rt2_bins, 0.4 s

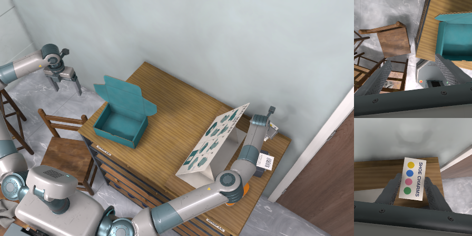R 826 -632 128, 46 -21 -86, -41 -91 0, 58. L 573 348 267, 0 0 -100, 19 -98 0, 110. Base. Camera -100 -523 1544, 49 21 -85, 39 -92 0

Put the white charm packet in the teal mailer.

0 125 133 203 128 128 135 144 131 121 128 128 128 128 35 128 128 128
